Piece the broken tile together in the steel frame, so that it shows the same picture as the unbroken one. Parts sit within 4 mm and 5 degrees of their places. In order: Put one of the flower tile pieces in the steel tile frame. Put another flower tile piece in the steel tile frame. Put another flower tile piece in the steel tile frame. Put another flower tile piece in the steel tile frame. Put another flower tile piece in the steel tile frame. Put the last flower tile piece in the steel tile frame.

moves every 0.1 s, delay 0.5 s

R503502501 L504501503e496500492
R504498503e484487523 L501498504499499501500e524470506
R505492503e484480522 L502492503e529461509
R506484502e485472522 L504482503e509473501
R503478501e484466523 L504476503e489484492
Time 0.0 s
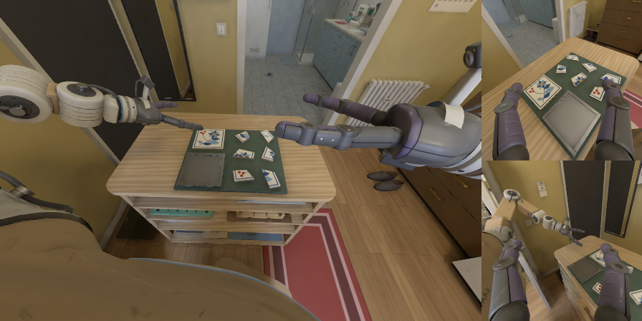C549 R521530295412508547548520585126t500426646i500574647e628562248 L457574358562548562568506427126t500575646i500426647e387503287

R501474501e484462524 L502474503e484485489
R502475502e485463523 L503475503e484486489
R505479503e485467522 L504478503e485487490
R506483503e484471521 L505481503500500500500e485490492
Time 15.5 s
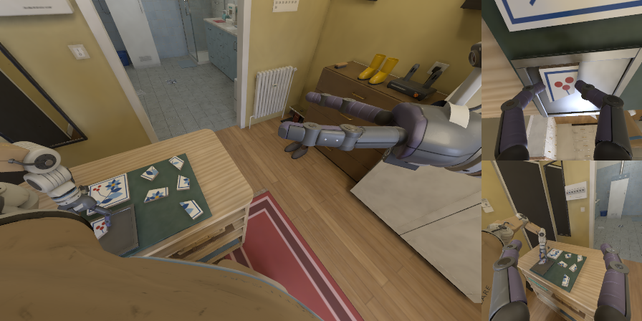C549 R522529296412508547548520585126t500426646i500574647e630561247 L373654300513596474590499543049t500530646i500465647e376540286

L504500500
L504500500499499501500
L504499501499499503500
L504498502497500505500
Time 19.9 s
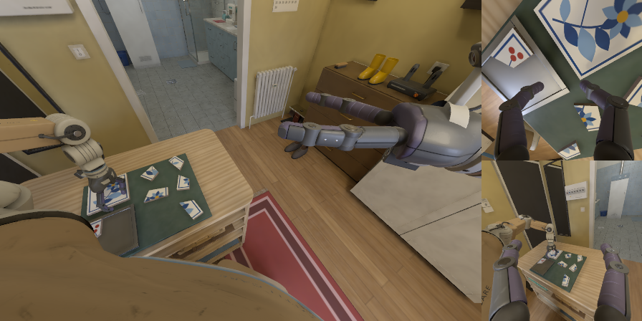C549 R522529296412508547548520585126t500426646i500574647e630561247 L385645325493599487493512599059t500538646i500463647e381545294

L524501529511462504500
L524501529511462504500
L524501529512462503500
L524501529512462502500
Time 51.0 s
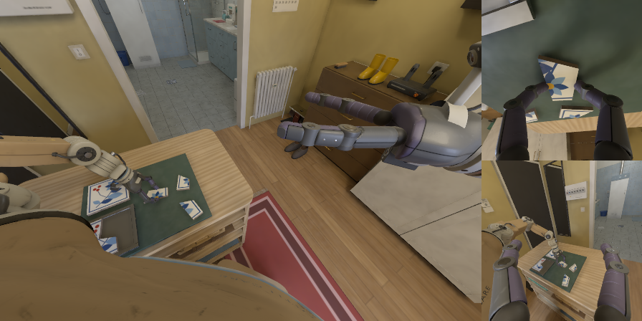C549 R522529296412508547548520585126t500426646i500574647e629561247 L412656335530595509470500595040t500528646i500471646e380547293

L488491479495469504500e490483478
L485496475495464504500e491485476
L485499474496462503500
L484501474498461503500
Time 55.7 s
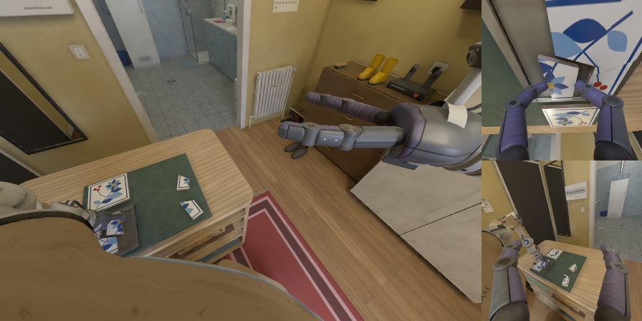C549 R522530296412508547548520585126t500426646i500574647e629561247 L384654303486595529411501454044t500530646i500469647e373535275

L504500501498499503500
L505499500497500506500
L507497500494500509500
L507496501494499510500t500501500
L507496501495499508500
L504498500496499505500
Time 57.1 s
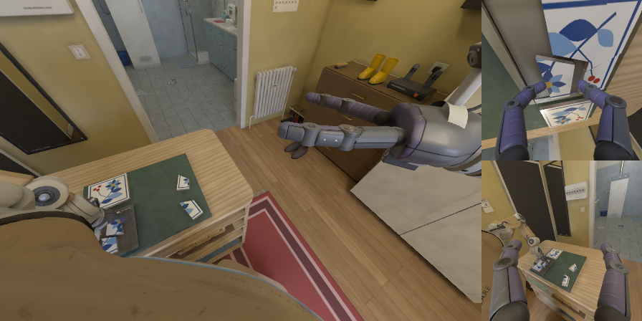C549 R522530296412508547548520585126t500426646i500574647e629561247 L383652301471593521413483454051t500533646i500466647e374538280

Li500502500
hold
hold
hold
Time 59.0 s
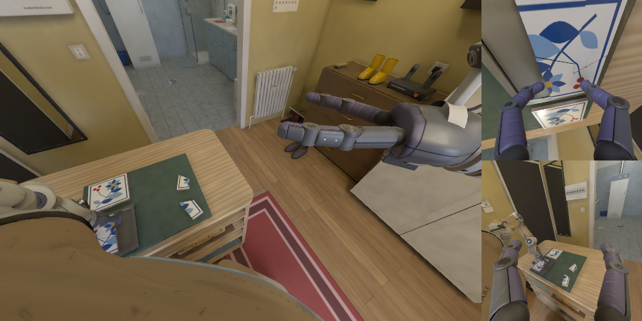C549 R522530296412508547548520585126t500426646i500574647e630561247 L380652300471593521413483454060t500539646i500462646e374536278

L555498515491493489500
L562499516490492488500
L564499516489492488500
L564499516488491488500
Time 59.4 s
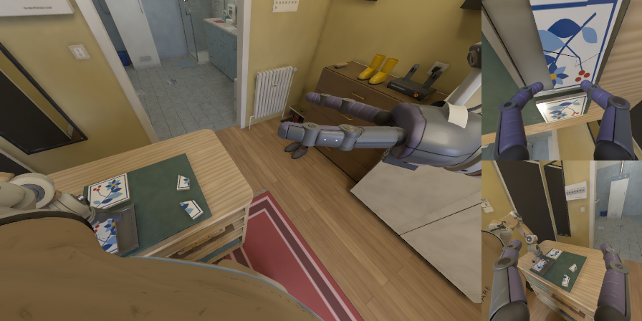C549 R522530296412508547548520585126t500426646i500574647e629561247 L383646301473594520413485454061t500539646i500462646e373535277

L562500517489491488500
L563501518489492488500
L561501517489492489500
L559502516489492489500
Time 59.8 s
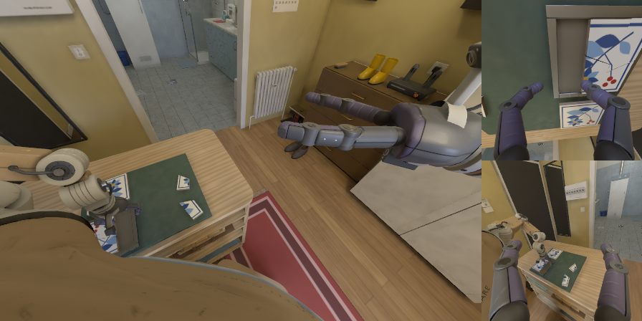C549 R522530296412508547548520585126t500426646i500574647e629561247 L405645307487599508415494447061t500539646i500462646e379545292

L554503515490493490500
L545504513492495491500
L530505508495497494500
L516506504497498497500
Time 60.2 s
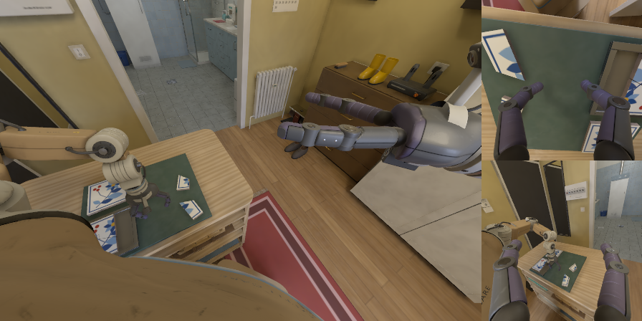C549 R522530296412508547548520585126t500426646i500574647e629561247 L430645314504600492421499438061t500539646i500462646e390552306

L507504501e490496493
L503503500
hold
hold
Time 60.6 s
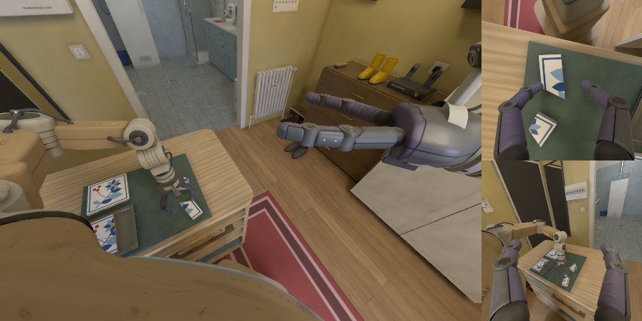C550 R522530296412508547548520585126t500426646i500574647e629561247 L450646319519596480427500431061t500539646i500462646e400557314

hold
L502503500
L502505500
L503510500
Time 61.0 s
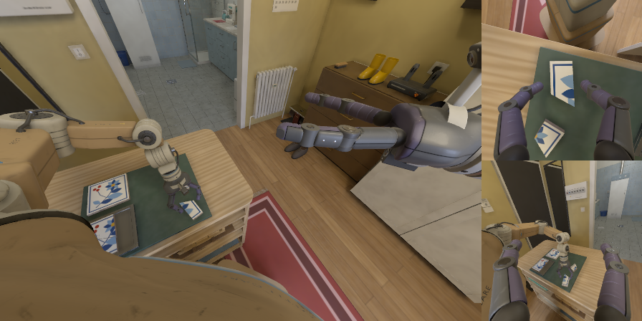C549 R521530296412508547548520585126t500426646i500574647e629561247 L453648320521596479428500430061t500539646i500462646e401557315

L503515500
L502518500
L502517500
L502512500
L502507500
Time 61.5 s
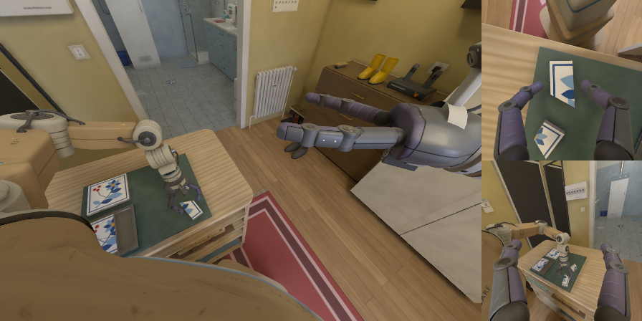C549 R522530296412508547548520585126t500426646i500574647e629561247 L453649320521596479428500430061t500539646i500462646e401558315

hold
L502502500499499501500i500500501
hold
hold
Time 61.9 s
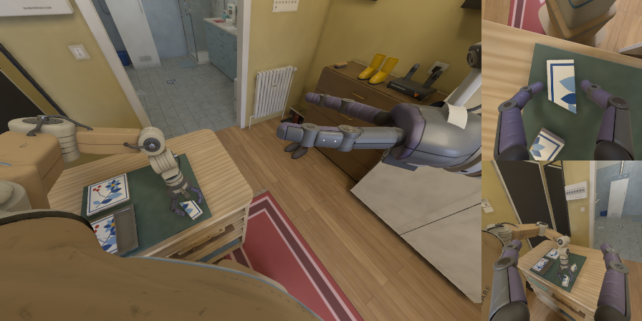C549 R522530296412508547548520585126t500426646i500574647e629561247 L453656320521596479428500430061t500539646i500462646e403561315

L502503500t500494500i500506500
Lt500488500i500512500
Lt500488500
Lt500488500i500512500
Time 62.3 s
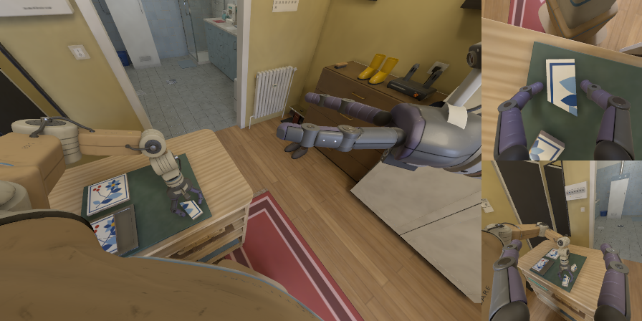C549 R521530296412508547548520585126t500426646i500574647e629561247 L453656320520596479429500430061t500539646i500462646e403562315

Lt500501500i500512500
Lt500497499i500507499
Lt500491497i500514496
Lt500485496i500519495
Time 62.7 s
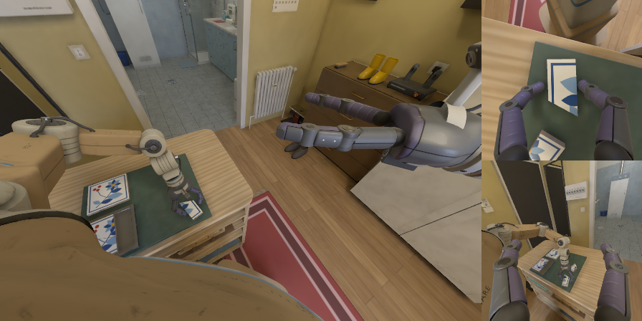C549 R521530296412508547548520585126t500426646i500574647e629561247 L453656320521596479429500430048t500531646i500466647e403562315

Li500520495
L501500499i500521495
L502497499
L502489499
L500482499500501500500
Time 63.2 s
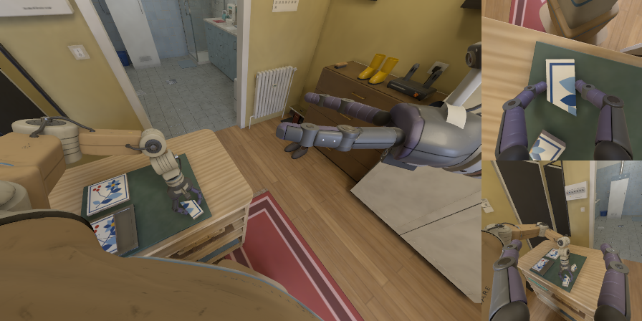C549 R521530296412508547548520585126t500426646i500574647e629561247 L453656320521596479429500430043t500528646i500468646e403562315

L493480495500502499500
L482481490500503498500
L467488483501505498500
L456495478502507497500
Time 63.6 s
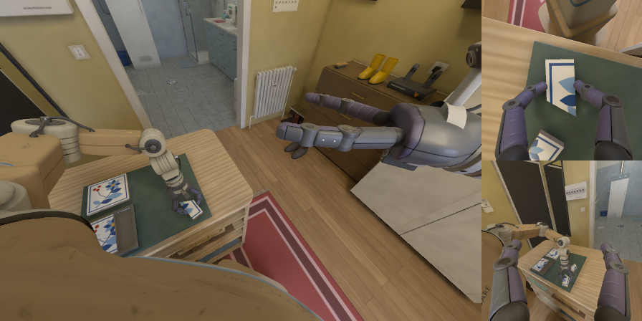C549 R521530296412508547548520585126t500426646i500574647e629561247 L453655320520596479429500430042t500528646i500469646e402561315

L449499474502508496500
L446500473502508496500
L445500472502508496500
L448500474502508496500
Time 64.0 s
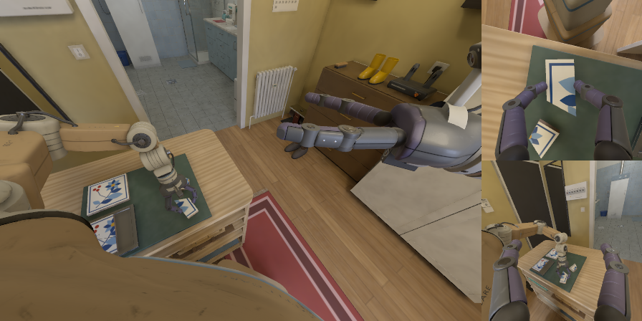C550 R521530296412508547548520585126t500426646i500574647e629561247 L446647317522595480426502432042t500528646i500469646e393554309

L452502476502507497500
L459503480501506498500
L475504487501504499500
L488505494
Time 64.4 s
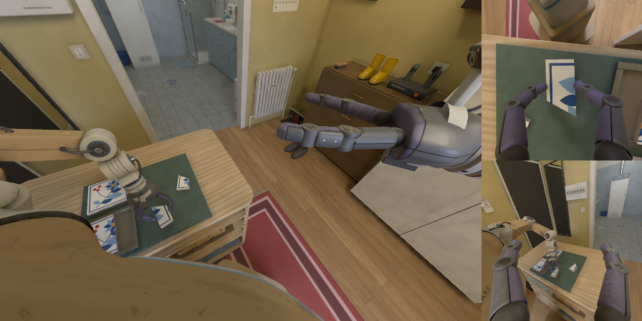C549 R522530296412508547548520585126t500426646i500574647e629561247 L424646306525595481419509442042t500528646i500469646e378543291

L498504498
L502503500499500500500
hold
hold
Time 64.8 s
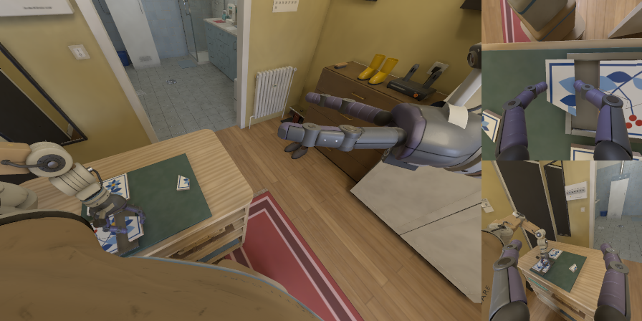C549 R522530296412508547548520585126t500426646i500574647e630561247 L404647297527594481415514450042t500528646i500469646e374535281

hold
hold
hold
L505500500
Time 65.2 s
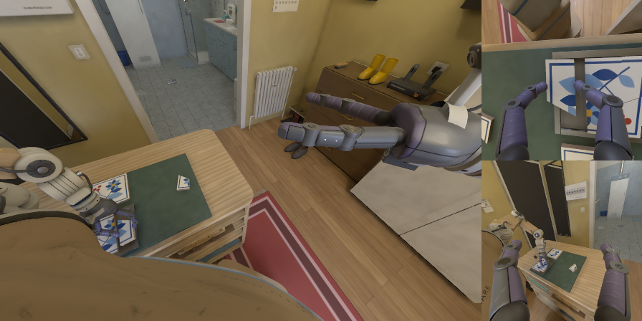C549 R522530296412508547548520585126t500426646i500574647e630561247 L401648295527594481414515451042t500528646i500469646e374535280

hold
L505500501
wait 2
L503501500
L503502500500499500500
L503505500
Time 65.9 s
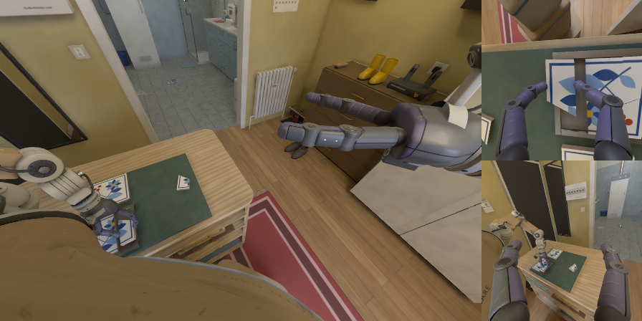C549 R522530296412508547548520585126t500426646i500574647e630561247 L402648295527594481414515451042t500528646i500469646e374535281

L503508500499499500500
L503510500
L503509500
L503507500
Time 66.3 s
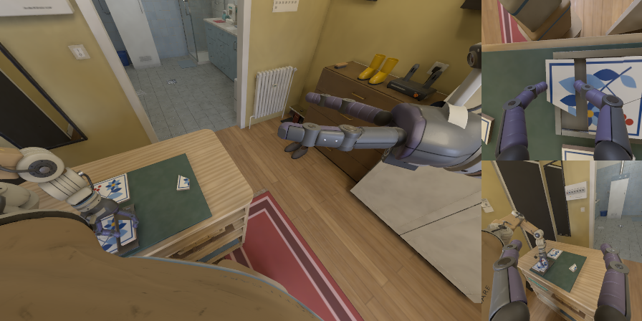C549 R522530296412508547548520585126t500426646i500574647e630561247 L402649295527594482414515451042t500528646i500469646e374535281

L504504500
hold
L504500499
hold
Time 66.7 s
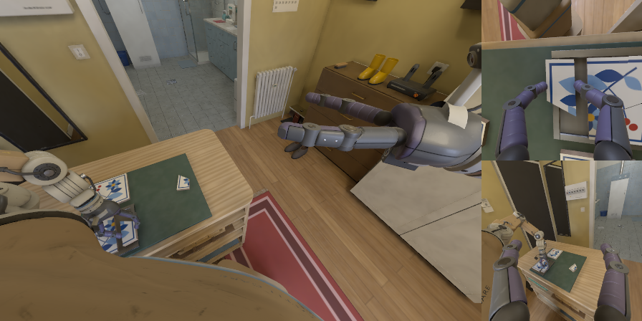C549 R522530296412508547548520585126t500426646i500574647e630561247 L402652295527594481415515450042t500528646i500469646e375537282

hold
hold
Lt500493498i500510498
Lt500501500i500501500
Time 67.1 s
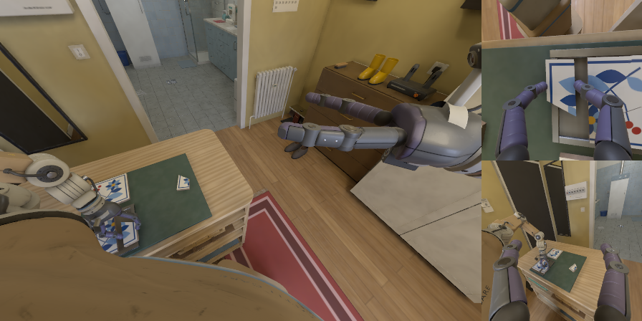C549 R522530296412508547548520585126t500426646i500574647e630561247 L402653295527594481415515450042t500528646i500469646e375538283

Lt500502500i500498500
Lt500503500i500496500
Li500497500
hold
L503500501499499501500t500503500i500501500
L503500503498499503500i500501500
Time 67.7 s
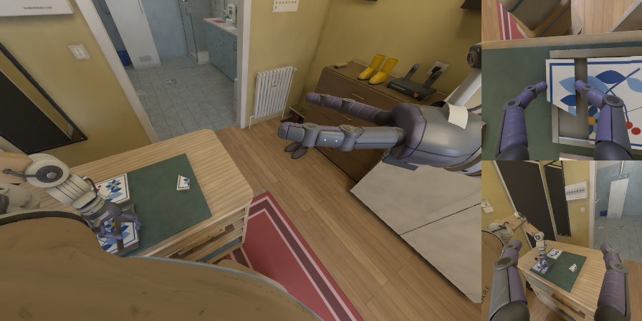C549 R522530296412508547548520585126t500426646i500574647e630561247 L402653295527594481415515450045t500530646i500468646e375538283

L503499506495500507500
L501497509492500512500
L501497510492500513500
L502498508494500511500
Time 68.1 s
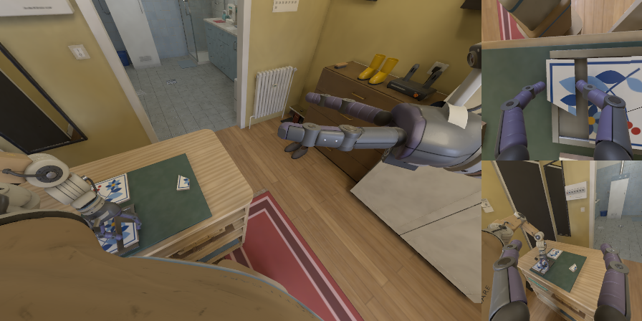C549 R522530296412508547548520585126t500426646i500574647e630561247 L402653295527594481415514450050t500532646i500466646e375538283

L501499504496500507500
L500499500
L498500497
L496500495499500500500
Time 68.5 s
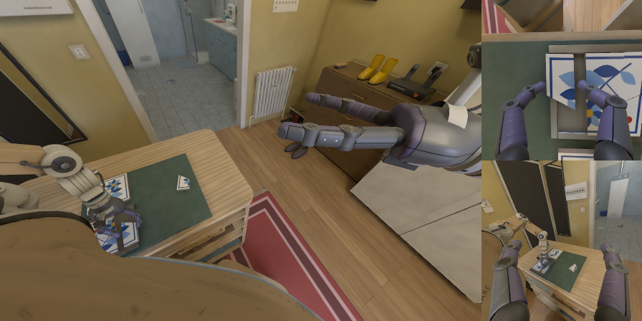C549 R522530296412508547548520585126t500426646i500574647e629561247 L400652298514595474414498449051t500534646i500466646e377542288

L495500495
L496500496
L498500497
L500500498
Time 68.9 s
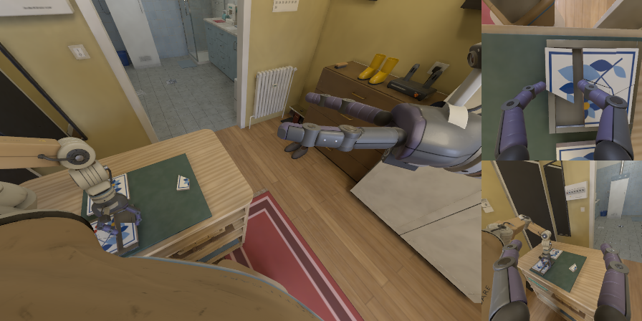C549 R522530296412508547548520585126t500426646i500574647e629561247 L399652299508595471414492450051t500534646i500466646e378544290

L502501498
L503501499
hold
hold
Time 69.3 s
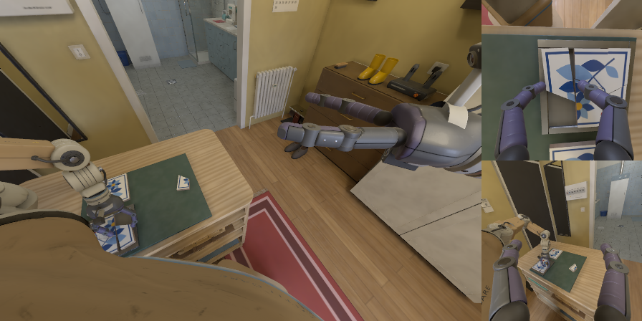C549 R522530296412508547548520585126t500426646i500574647e629561247 L396652297508595470414492450052t500534646i500466646e377542289

L505500501
L506500501
L508499501
L510499500
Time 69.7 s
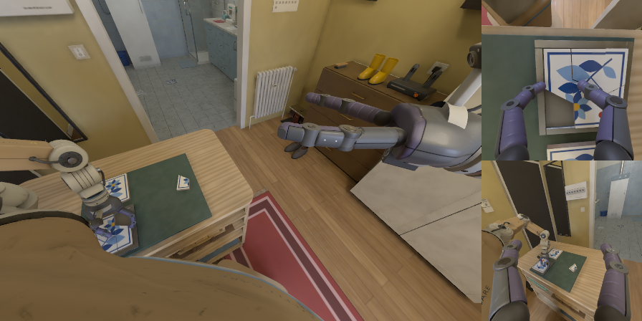C549 R522530296412508547548520585126t500426646i500574647e629561247 L395652297508595470414491450051t500534646i500466646e377542288

L511500495
L511500490
L511500487
L512500486
L510500489
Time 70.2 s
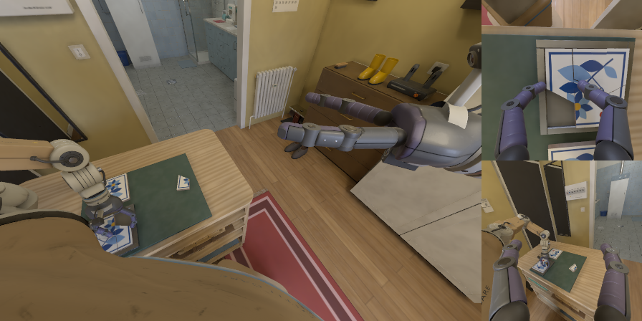C549 R522530296412508547548520585126t500426646i500574647e629561247 L396652297508595470414491450051t500534646i500466646e377542289

L508500493
L505501496
L503501497
L501500497
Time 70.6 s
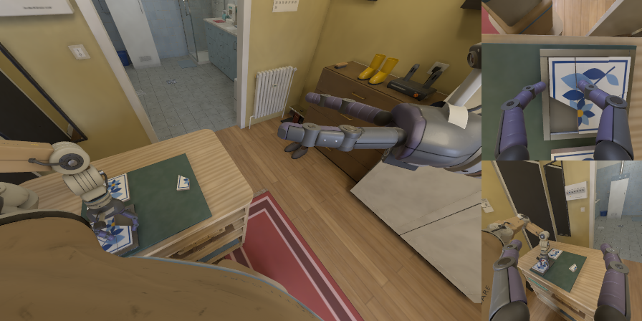C549 R522530296412508547548520585126t500426646i500574647e629561247 L399652293508595470414492450051t500534646i500466646e377542288

L501500496
L501501496
L501501496
hold
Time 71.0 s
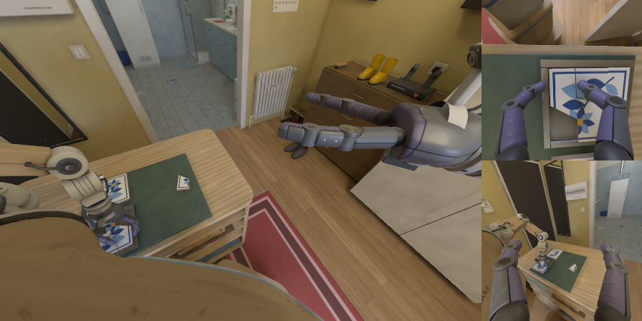C549 R522530296412508547548520585126t500426646i500574647e629561247 L401652290508595470414491450051t500534646i500466646e377541287

L502500499
hold
hold
hold
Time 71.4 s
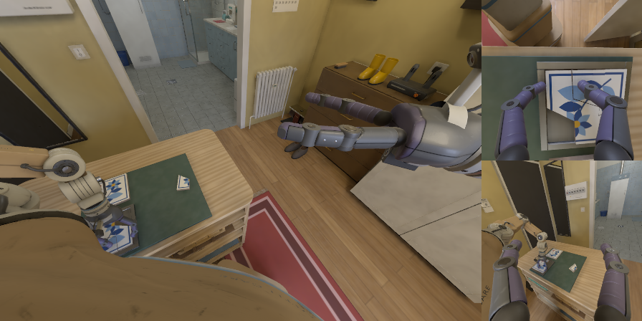C549 R522530296412508547548520585126t500426646i500574647e629561247 L399652288508595470414492450051t500534646i500466646e376540286

L506500500t500507500i500493500
L507499501
L508495502
L508491503
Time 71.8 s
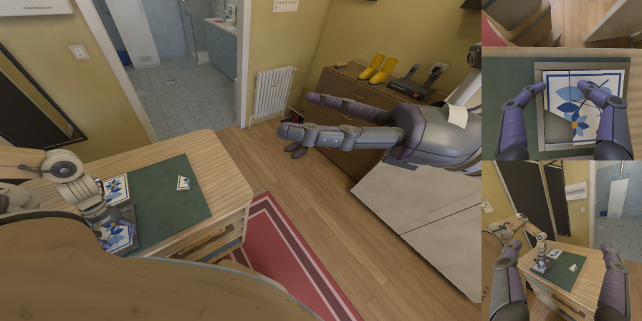C549 R522530296412508547548520585126t500426646i500574647e629561247 L399652288508595470414492450051t500534646i500466646e376540286

L508487504500500500500i500499500
L509486507501501500500
L515491517505502500500
L523496528508504501500
L530498539511507501500
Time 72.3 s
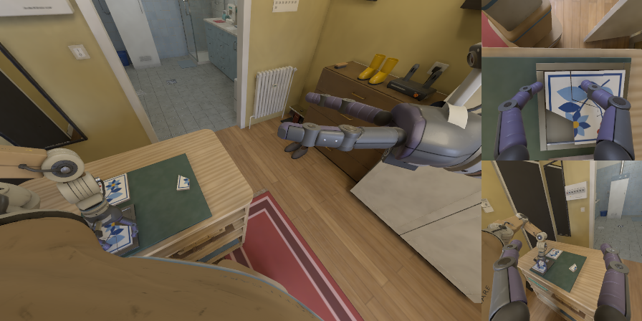C549 R522530296412508547548520585126t500426646i500574647e629561247 L400650288508595470414491450064t500541646i500460646e376540286

L535499547514508502500
L536500549515508502500
L537501549515508503500
L536501549515509504500e511510518
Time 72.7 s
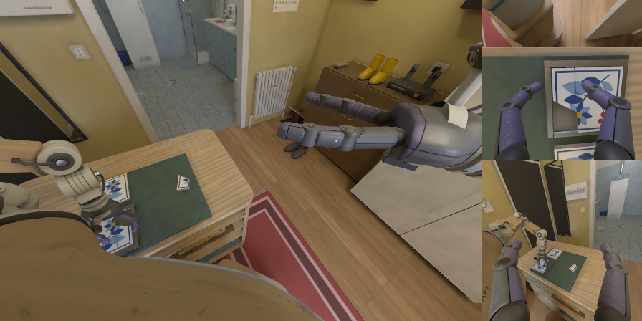C549 R522530296412508547548520585126t500426646i500574647e630561247 L403646294507597476413494451064t500541646i500460646e377540287

L537501550516509504500e514509518
L536501549515508504500e514508516
L535501548515508505500
L531503541513507505500
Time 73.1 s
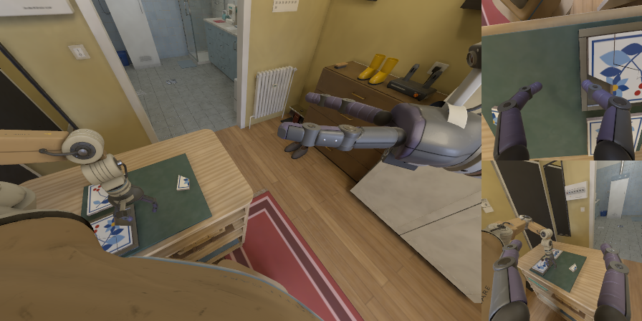C549 R522530296412508547548520585126t500426646i500574647e629561247 L416645314503600495408501461064t500541646i500460646e382548297

L526505534511506504500
L517506522507504503500
L510506510504502501500
L506504502
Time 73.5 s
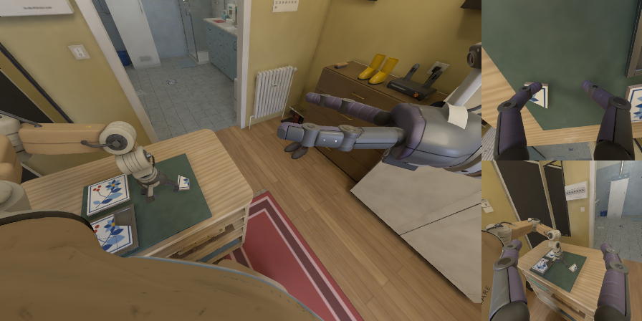C549 R522530296412508547548520585126t500426646i500574647e629561247 L429646336498598518403502474064t500541646i500460646e394554310

L503503500
hold
L503501499
hold
